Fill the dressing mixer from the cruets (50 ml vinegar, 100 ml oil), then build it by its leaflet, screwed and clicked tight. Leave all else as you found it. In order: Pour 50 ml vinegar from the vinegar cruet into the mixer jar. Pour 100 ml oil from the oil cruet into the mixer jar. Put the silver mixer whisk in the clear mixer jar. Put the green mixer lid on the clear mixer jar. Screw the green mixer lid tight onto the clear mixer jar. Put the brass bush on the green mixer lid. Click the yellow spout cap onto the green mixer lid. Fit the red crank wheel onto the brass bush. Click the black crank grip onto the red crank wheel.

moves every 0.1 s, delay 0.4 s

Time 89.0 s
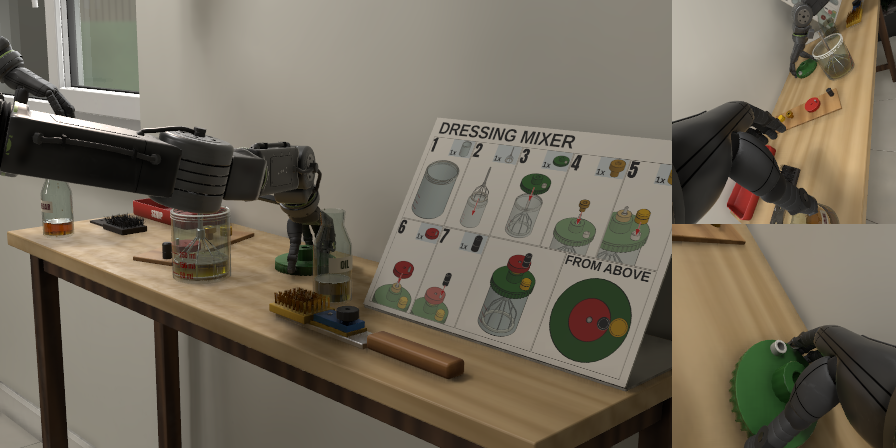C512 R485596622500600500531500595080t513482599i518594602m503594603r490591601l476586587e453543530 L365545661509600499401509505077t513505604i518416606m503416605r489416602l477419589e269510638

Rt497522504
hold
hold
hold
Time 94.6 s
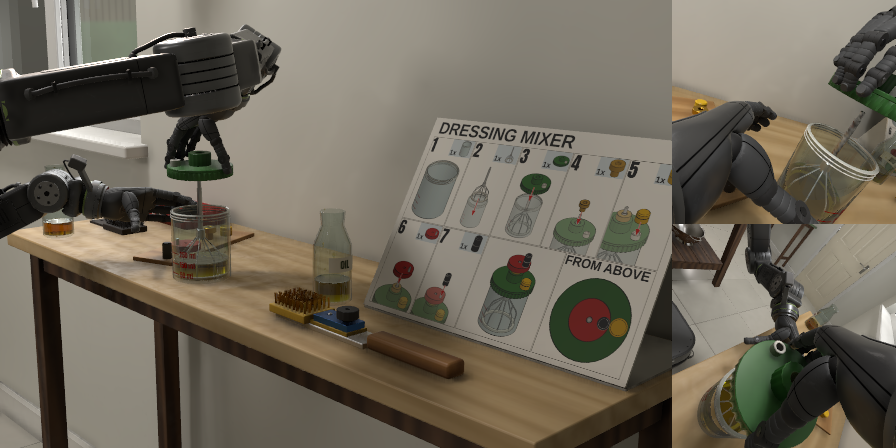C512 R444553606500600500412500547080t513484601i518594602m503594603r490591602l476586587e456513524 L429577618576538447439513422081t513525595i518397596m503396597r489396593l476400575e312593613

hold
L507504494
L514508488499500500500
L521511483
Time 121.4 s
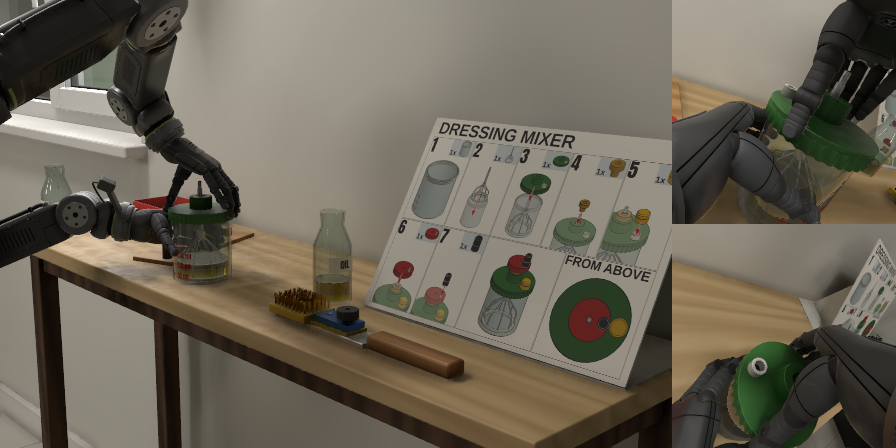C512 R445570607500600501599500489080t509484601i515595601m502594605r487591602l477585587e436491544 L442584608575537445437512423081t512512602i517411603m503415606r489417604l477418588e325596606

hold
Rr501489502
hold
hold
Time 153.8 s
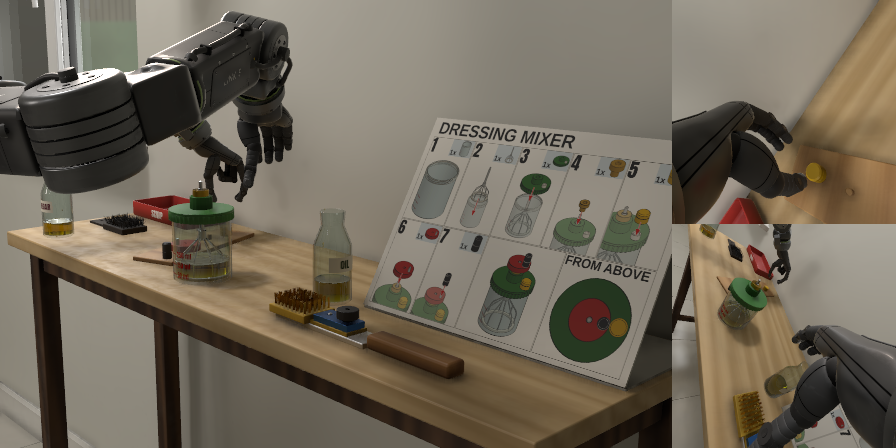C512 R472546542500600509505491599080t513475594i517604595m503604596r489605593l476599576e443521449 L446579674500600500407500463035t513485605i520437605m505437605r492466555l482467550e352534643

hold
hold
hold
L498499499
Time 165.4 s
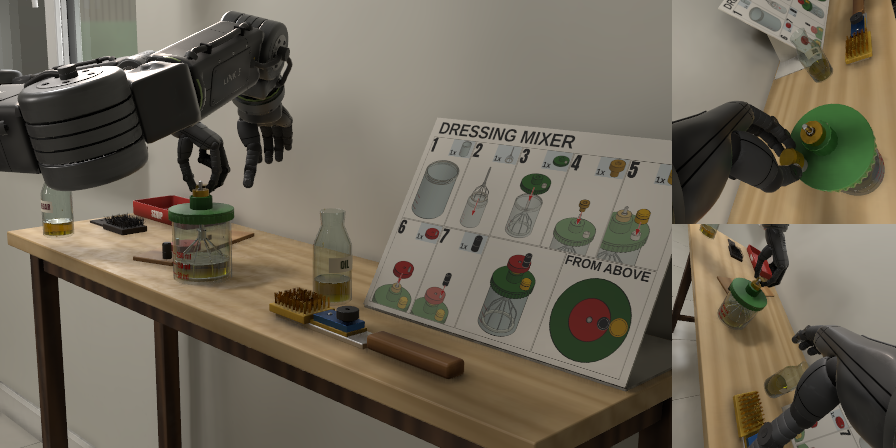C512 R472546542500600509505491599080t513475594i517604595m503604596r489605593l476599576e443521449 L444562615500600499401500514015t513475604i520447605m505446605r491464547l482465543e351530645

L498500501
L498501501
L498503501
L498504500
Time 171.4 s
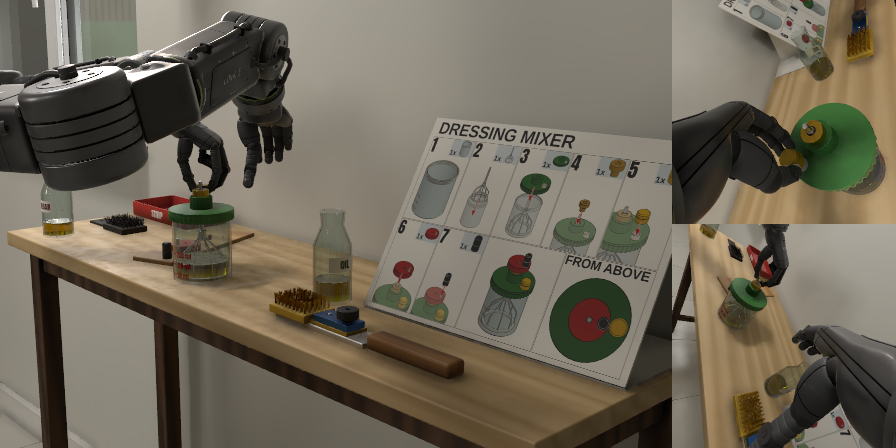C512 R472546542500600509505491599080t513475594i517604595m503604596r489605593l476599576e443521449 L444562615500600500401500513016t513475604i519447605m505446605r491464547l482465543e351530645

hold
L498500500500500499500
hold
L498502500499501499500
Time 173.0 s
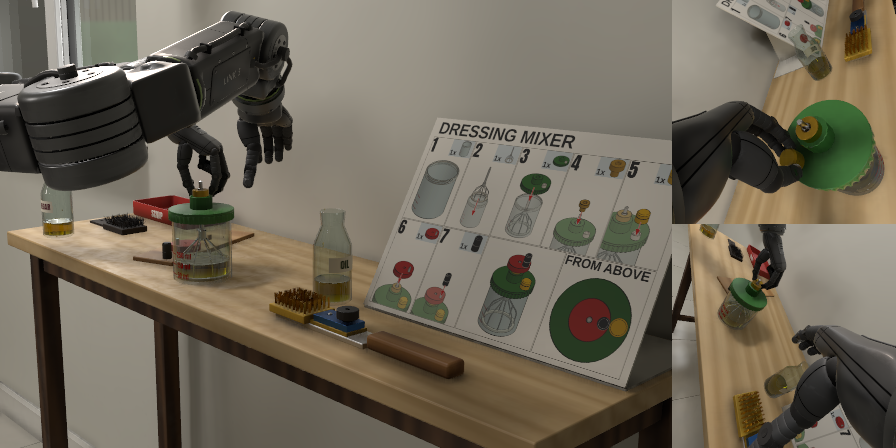C512 R472546542500600509505491599080t513475594i517604595m503604596r489605593l476599576e443521449 L443564615501600499401501514016t513475604i519447605m505446605r491464547l482465543e350531645

hold
hold
hold
hold
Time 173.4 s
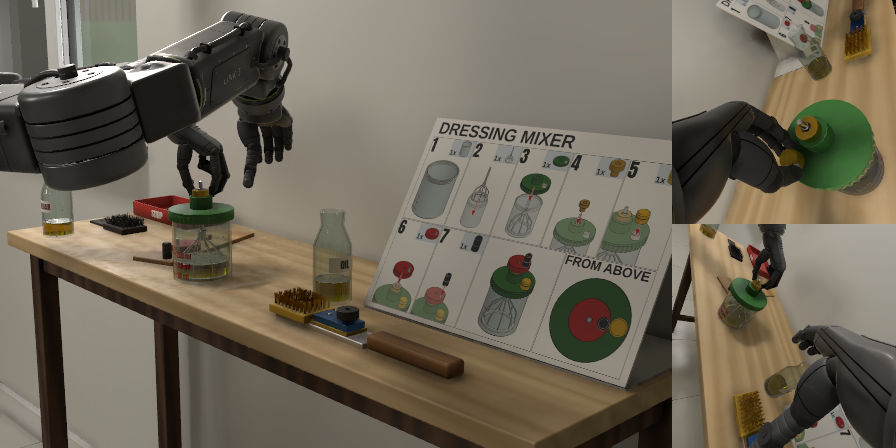C512 R472546542500600509505491599080t513475594i517604595m503604596r489605593l476599576e443521449 L443564615501600499401501514016t513475604i519447605m505446605r491464547l482465543e350531645

hold
hold
hold
hold
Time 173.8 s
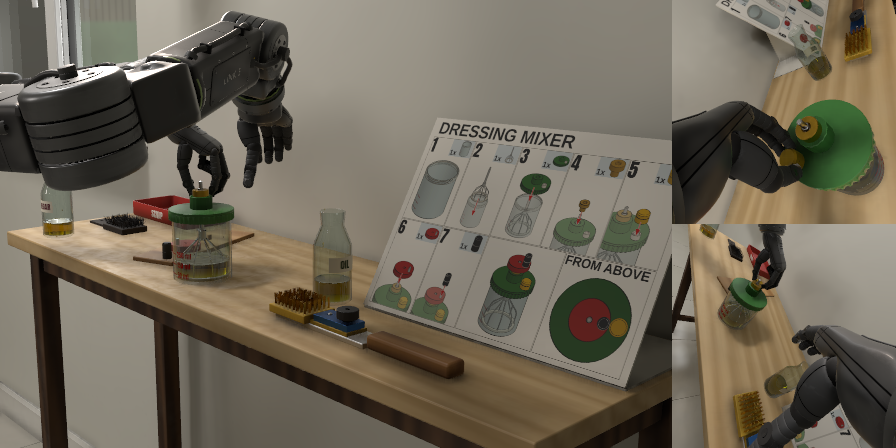C512 R472546542500600509505491599080t513475594i517604595m503604596r489605593l476599576e443521449 L443564615501600499401501514016t513475604i519447605m505446605r491464547l482465543e350531645

hold
hold
hold
hold
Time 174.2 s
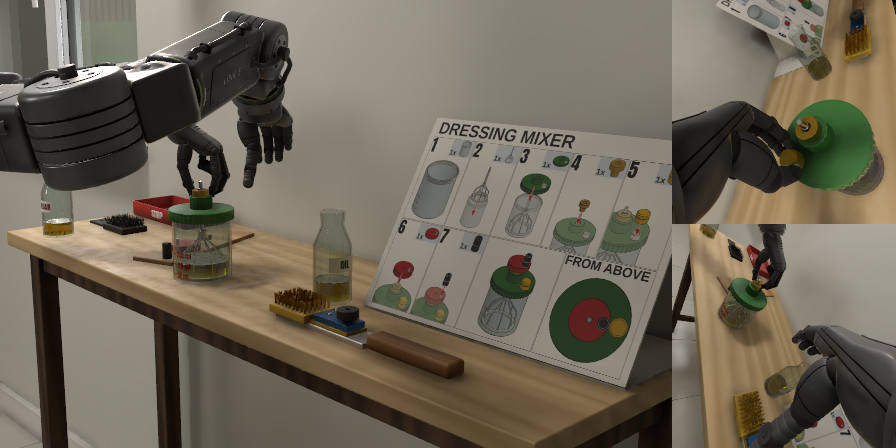C512 R472546542500600509505491599080t513475594i517604595m503604596r489605593l476599576e443521449 L443564615501600499401501514016t513475604i519447605m505446605r491464547l482465543e350531645

L498493500
L498487500
L498483500
L499484500
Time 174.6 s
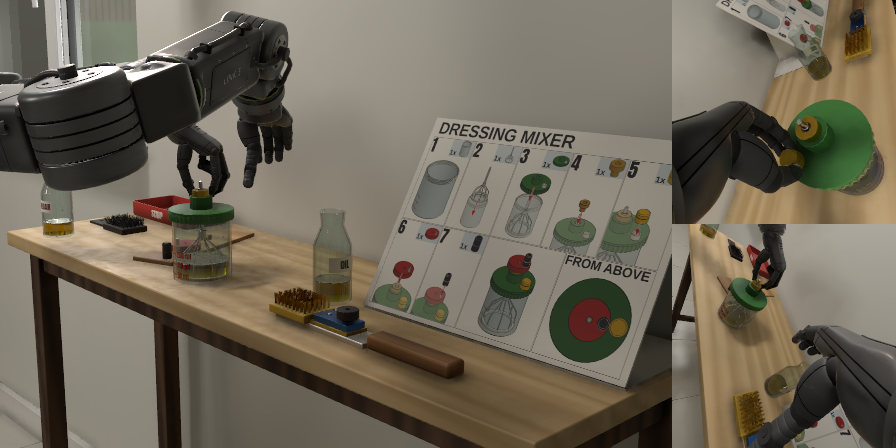C512 R472546542500600509505491599080t513475594i517604595m503604596r489605593l476599576e443521449 L443564615501600499401501514016t513475604i519447605m505446605r491464547l482465543e350531645

L499489500
L499494500
hold
hold
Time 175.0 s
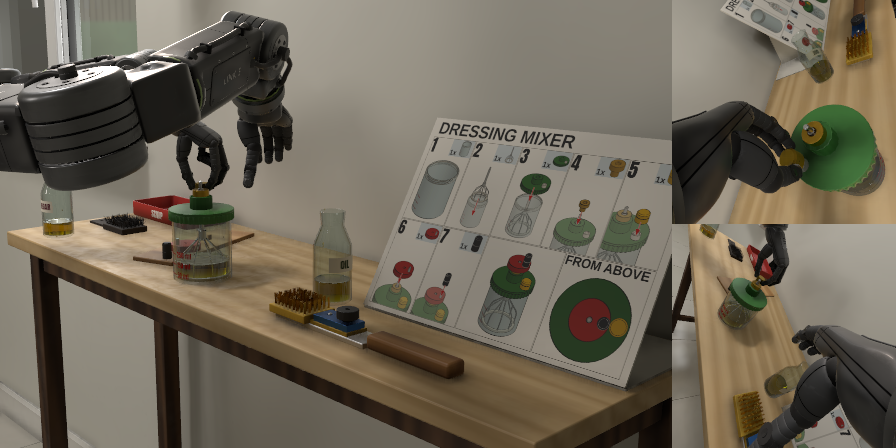C512 R472546542500600509505491599080t513475594i517604595m503604596r489605593l476599576e443521449 L443561615501600499401501514016t513475604i519447605m505446605r491464547l482465543e350529645

hold
hold
hold
hold
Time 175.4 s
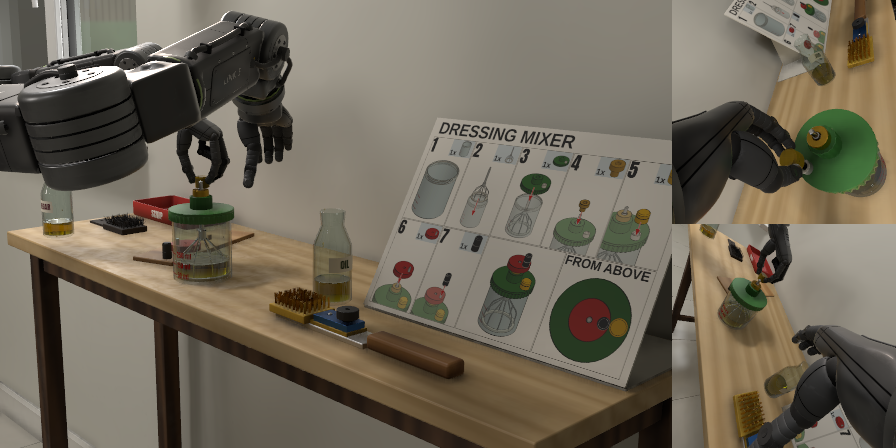C512 R472546542500600509505491599080t513475594i517604595m503604596r489605593l476599576e443521449 L443559615501600499401501514016t513475604i519447605m505446605r491464547l482465543e351528645

hold
hold
Lt500484495i499509497
hold
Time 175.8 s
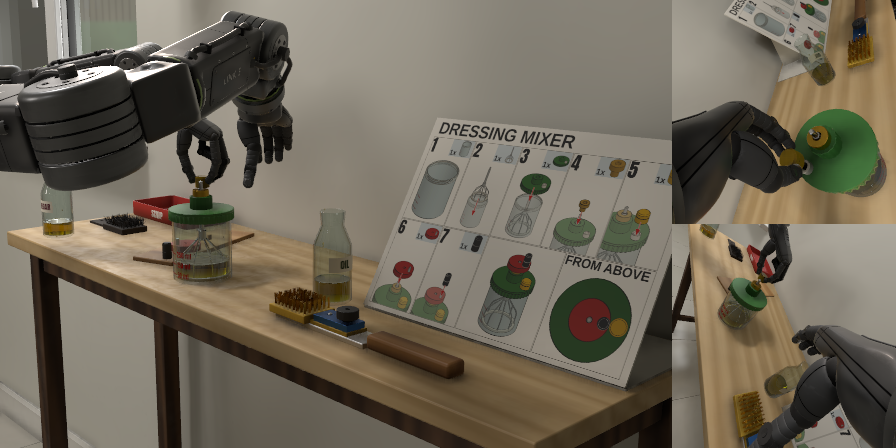C512 R472546542500600509505491599080t513475594i517604595m503604596r489605593l476599576e443521449 L443559615501600499401501514016t513475604i519447605m505446605r491464547l482465543e351528645

hold
hold
hold
hold
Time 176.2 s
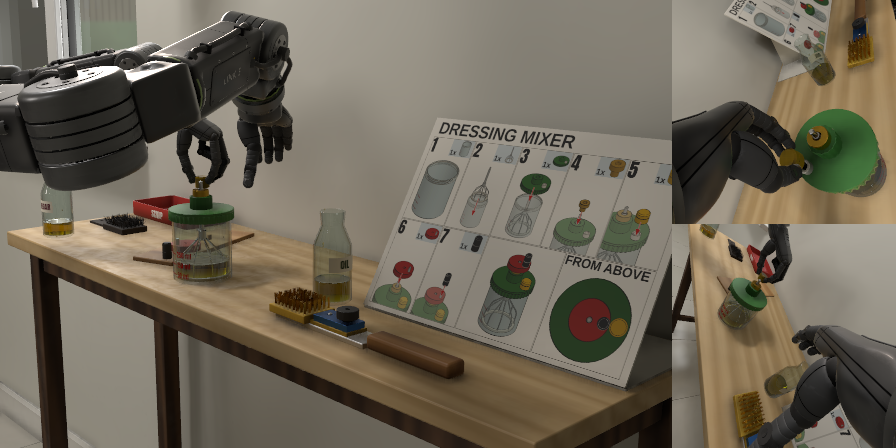C512 R472546542500600509505491599080t513475594i517604595m503604596r489605593l476599576e443521449 L443559615501600499401501514016t513475604i519447605m505446605r491464547l482465543e351528645

hold
hold
hold
L498500500
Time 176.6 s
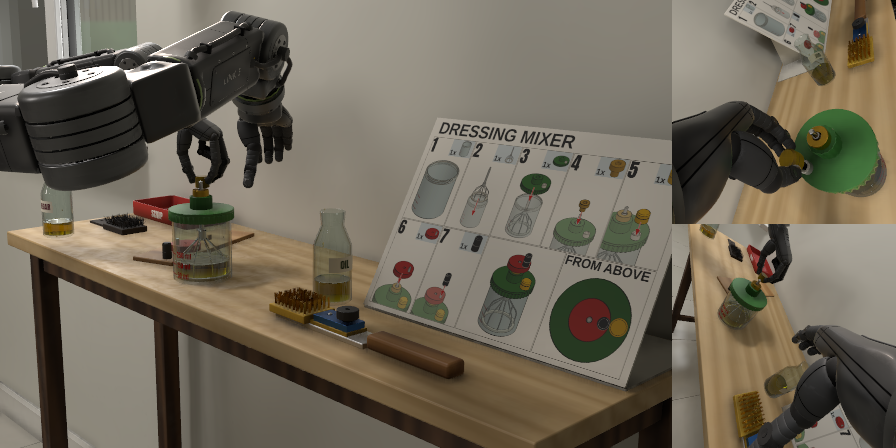C512 R472546542500600509505491599080t513475594i517604595m503604596r489605593l476599576e443521449 L443559615501600499401501514016t512475604i519448605m505446605r491464547l482465543e351528645

L498503500501499500500
L499507500t502483495
L499509500
L499509500
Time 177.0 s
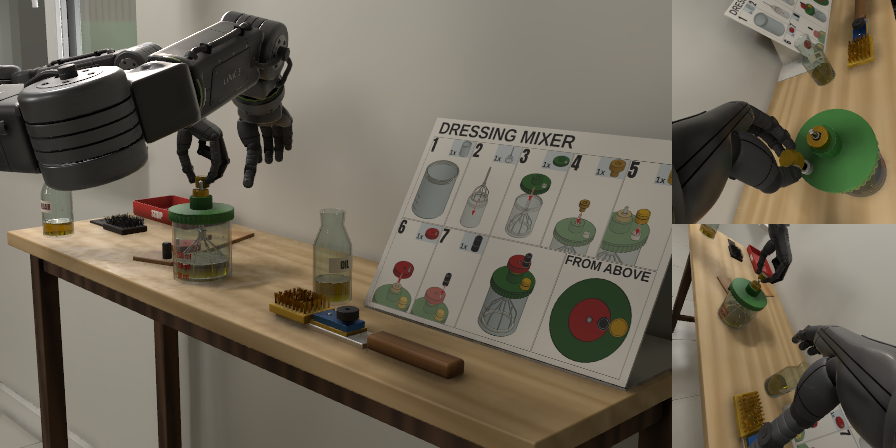C512 R472546542500600509505491599080t513475594i517604595m503604596r489605593l476599576e443521449 L443559615501600499401501514016t512475604i519448605m505446605r491464547l482465543e351528645

hold
hold
hold
hold
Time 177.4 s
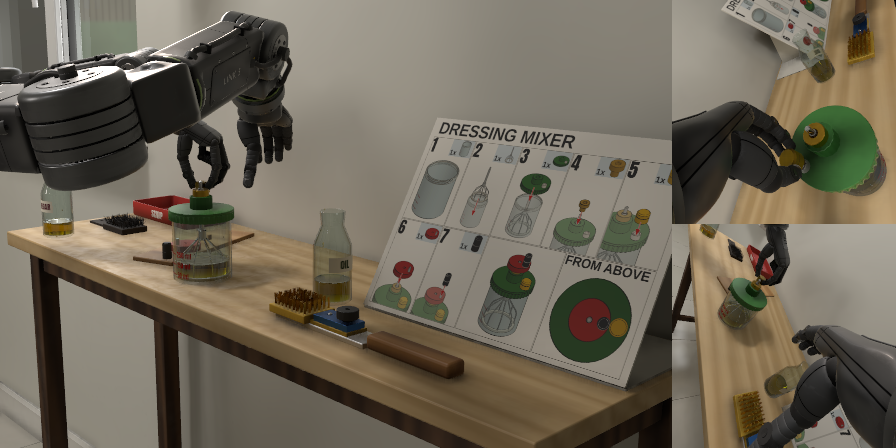C512 R472546542500600509505491599080t513475594i517604595m503604596r489605593l476599576e443521449 L444562615501600500401501513016t512475604i519447605m505446605r491464547l482465543e351529645

hold
hold
L499501500
L499502500500501501500
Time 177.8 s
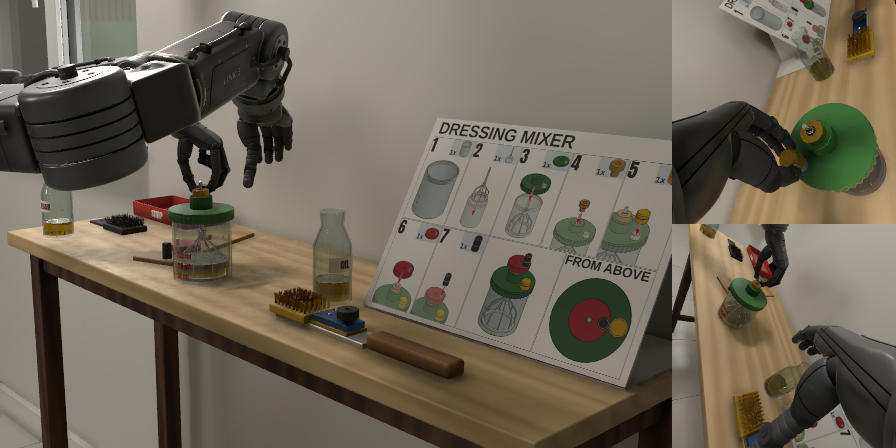C512 R472546542500600509505491599080t513475594i517604595m503604596r489605593l476599576e443521449 L444562615501600500401501513016t512475604i519447605m505446605r491464547l482465543e351530645

L499504500
L498504500t503483495
L498504500
L498504501
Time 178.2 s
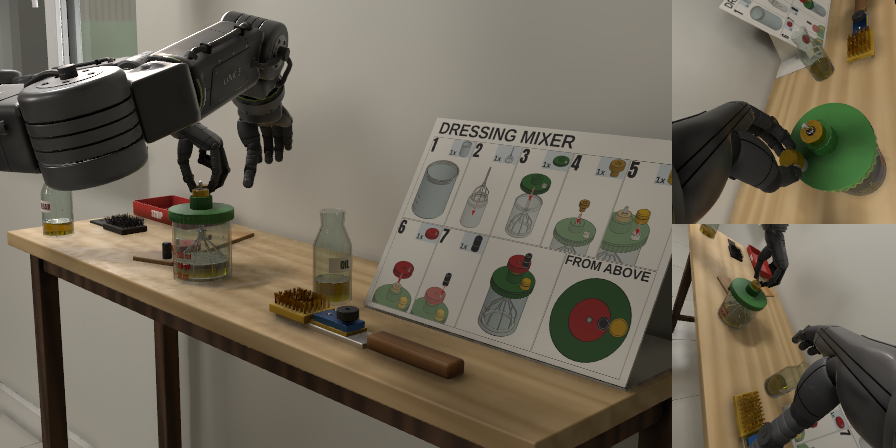C512 R472546542500600509505491599080t513475594i517604595m503604596r489605593l476599576e443521449 L444562615501600500401501513016t512475604i519447605m505446605r491464547l482465543e351530645

hold
L499501500
hold
Lt501486496i499507498m500506498
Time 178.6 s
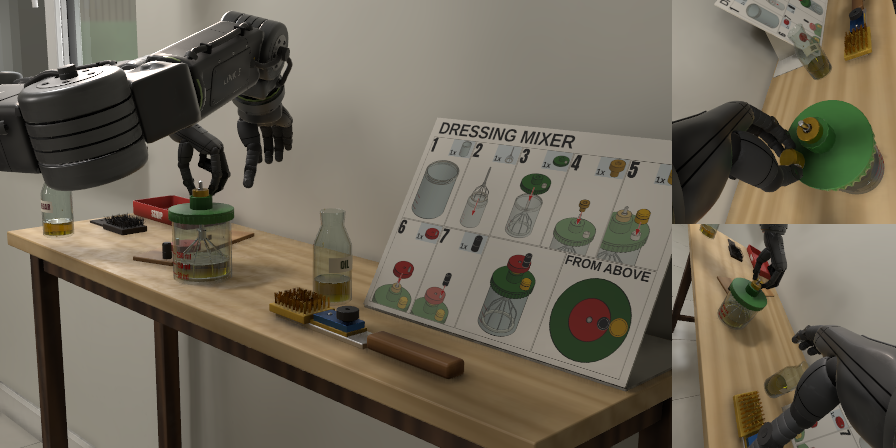C512 R472546542500600509505491599080t513475594i517604595m503604596r489605593l476599576e443521449 L444564615500600500401500514015t513475604i519447605m505446605r491464547l482465543e351531645

hold
hold
hold
hold
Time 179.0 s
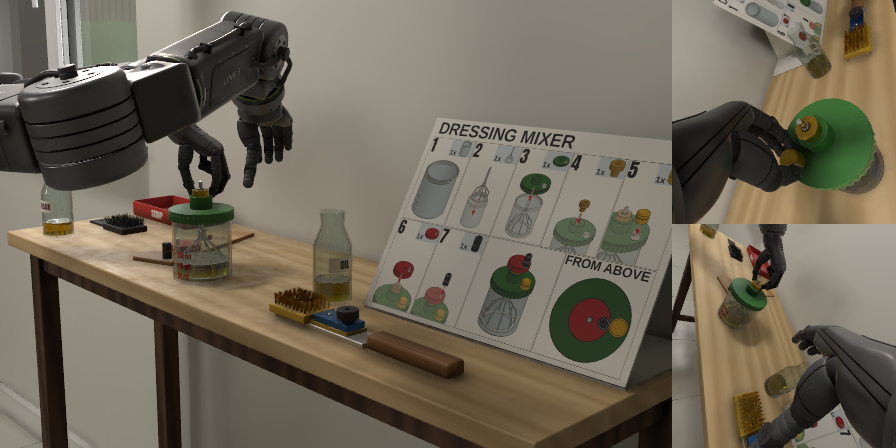C512 R472546542500600509505491599080t513475594i517604595m503604596r489605593l476599576e443521449 L444565615500600500401500514016t513475605i520447605m505447605r491464547l482465543e351531644

hold
hold
hold
hold
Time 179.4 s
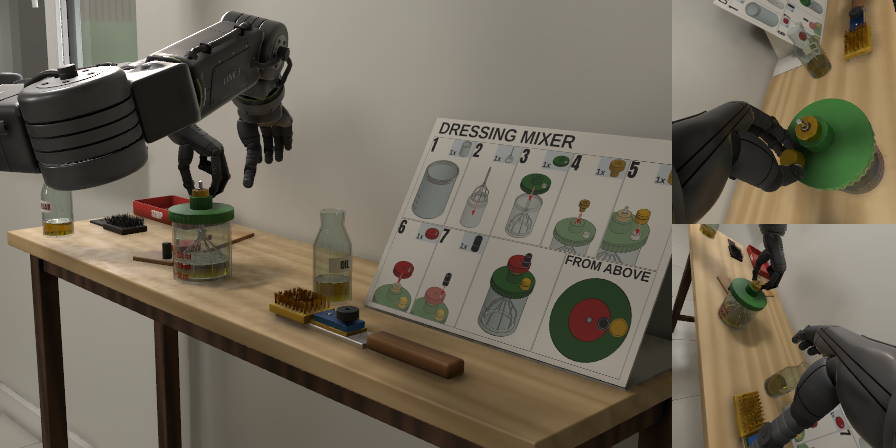C512 R472546542500600509505491599080t513475594i517604595m503604596r489605593l476599576e443521449 L444565615500600500401500514016t513475605i520447605m505446605r491464547l482465543e351531644

hold
hold
hold
hold
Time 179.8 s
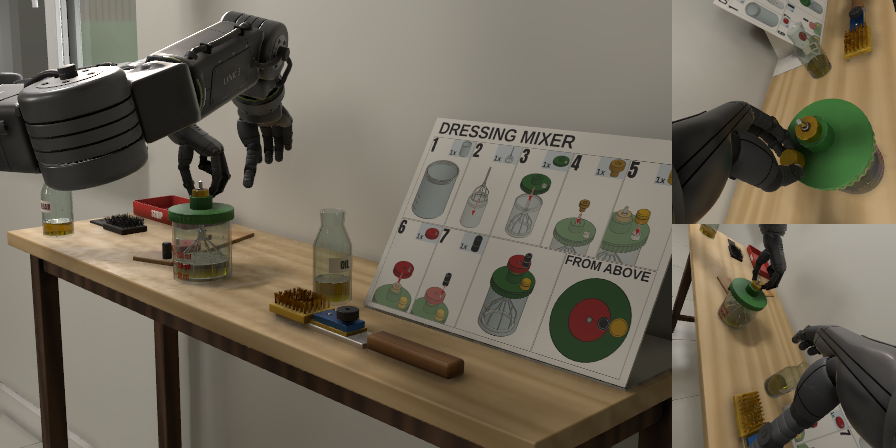C512 R472546542500600509505491599080t513475594i517604595m503604596r489605593l476599576e443521449 L444565615500600500401500514016t513475605i520447605m505446605r491464547l482465543e351531644

hold
hold
hold
hold
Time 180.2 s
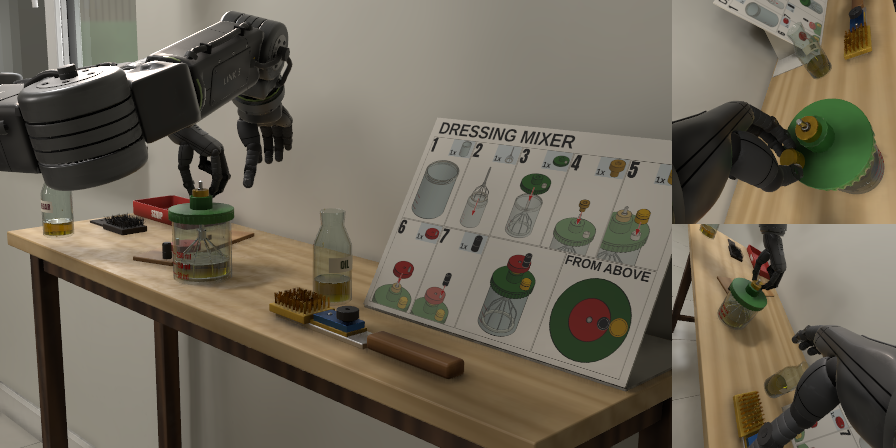C512 R472546542500600509505491599080t513475594i517604595m503604596r489605593l476599576e443521449 L444565615500600500401500514016t513475605i520447605m505446605r491464547l482465543e351531644

hold
L498493500
L498487500
L498483500
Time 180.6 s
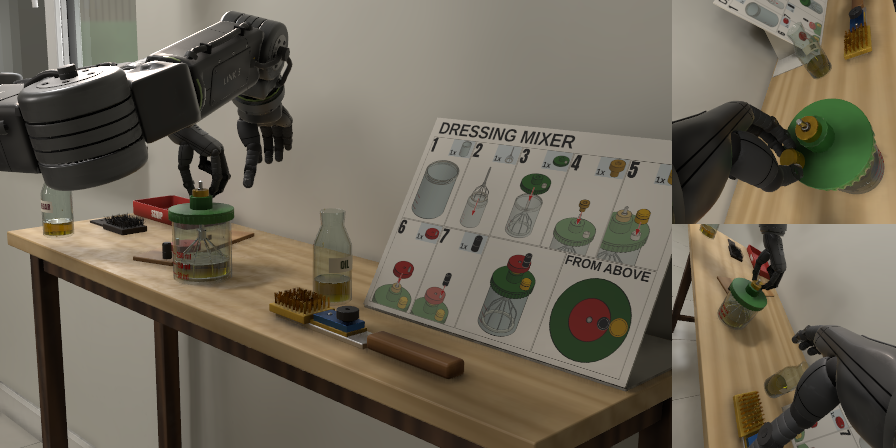C512 R472546542500600509505491599080t513475594i517604595m503604596r489605593l476599576e443521449 L444565615500600500401500514016t513475605i520447605m505446605r491464547l482465543e351531644

L499484500
L499489500
Lt500486496
hold
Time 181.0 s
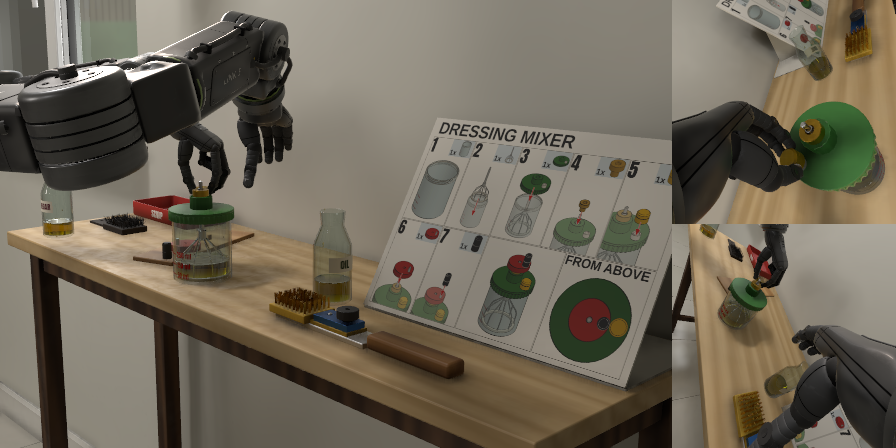C512 R472546542500600509505491599080t513475594i517604595m503604596r489605593l476599576e443521449 L444562615500600500401500514016t513475605i520447605m505446605r491464547l482465543e351530645

hold
hold
hold
hold
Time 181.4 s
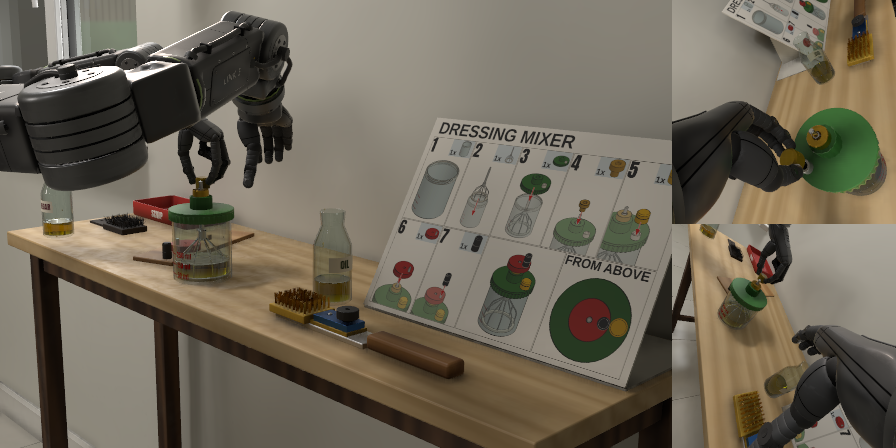C512 R472546542500600509505491599080t513475594i517604595m503604596r489605593l476599576e443521449 L444559615500600500401500514016t513475605i520447605m505446605r491464547l482465543e351528644

hold
hold
hold
hold
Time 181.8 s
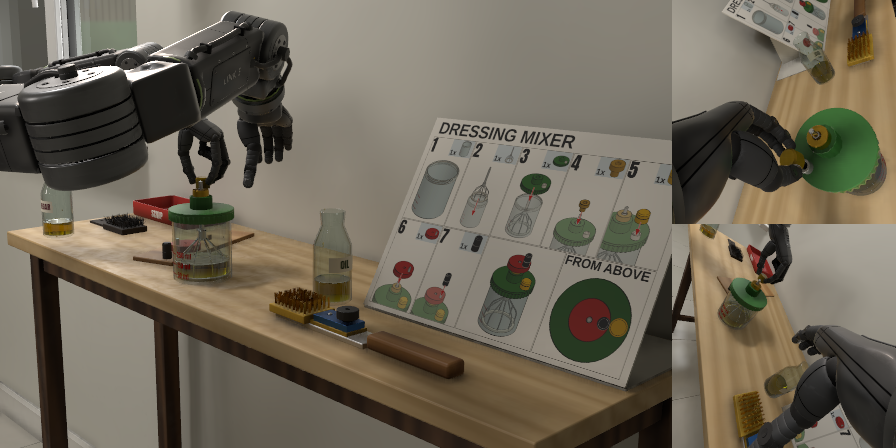C512 R472546542500600509505491599080t513475594i517604595m503604596r489605593l476599576e443521449 L444559615500600500401500514016t513475605i520447605m505446605r491464547l482465543e351528644

hold
hold
hold
hold
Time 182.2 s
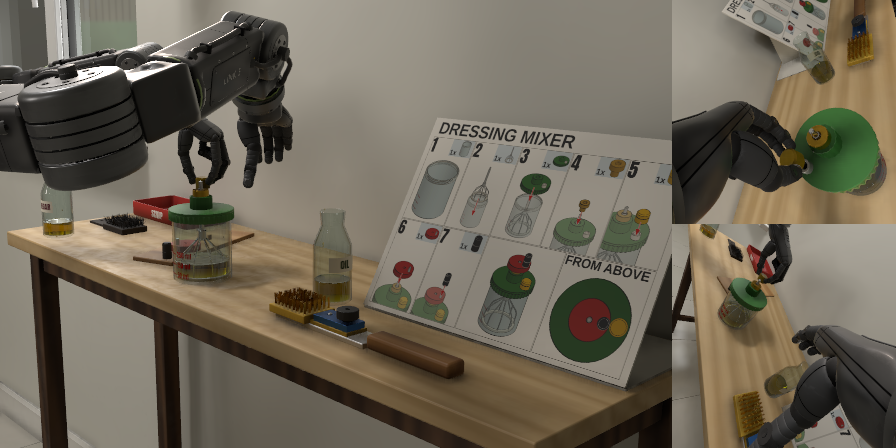C512 R472546542500600509505491599080t513475594i517604595m503604596r489605593l476599576e443521449 L444559615500600500401500514016t513475605i520447605m505446605r491464547l482465543e351528644

hold
hold
hold
hold
